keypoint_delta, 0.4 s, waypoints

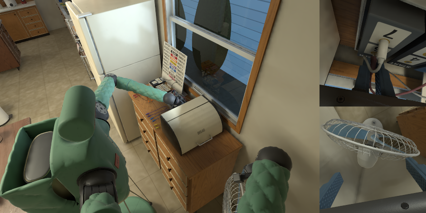R 271 713 281, 0 100 0, -29 0 96, 110. L 110 1064 1146, 61 68 40, -56 1 83, 10. Base. Camera 1142, -6 68 73, 100 9 0

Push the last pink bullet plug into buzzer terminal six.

R500500499 L501512499505500492494501508 B500500500
